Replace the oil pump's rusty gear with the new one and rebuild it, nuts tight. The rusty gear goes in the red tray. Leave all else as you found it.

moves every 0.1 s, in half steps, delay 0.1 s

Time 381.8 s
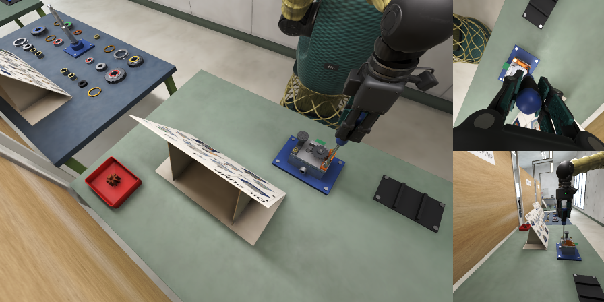C559 R562598323502600499451500413030e555523442

R501504502503606500500e579498493
R501502502503600500500
R501502502503562500500
R503502500503522500500
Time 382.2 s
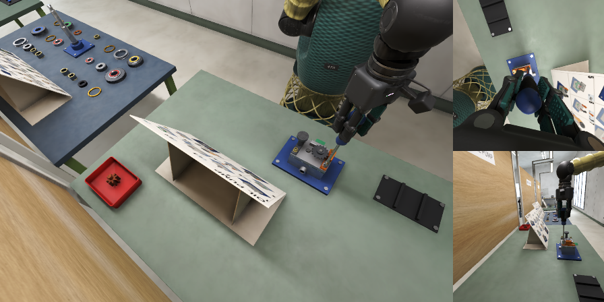C559 R562598323501600498404501473030e572522442

hold
hold
R501504502503500500511
hold
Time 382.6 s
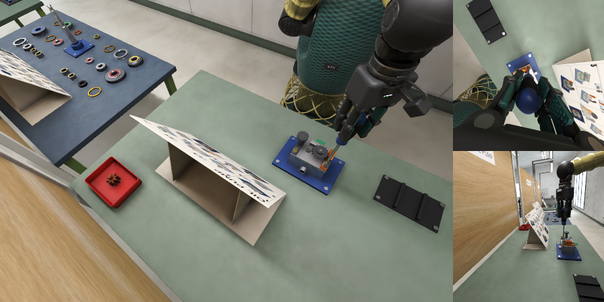C559 R562598323501600498402500483030e574522442

hold
hold
hold
R500502500
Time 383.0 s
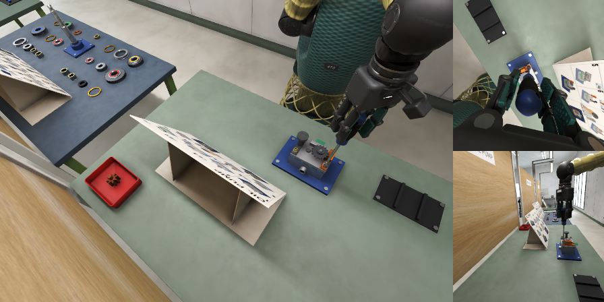C559 R562599323500600499401500483041e575523441

R500504500501492502500
R500504500501456502500e463500500
R500500500500416500500
R498498501500398497500
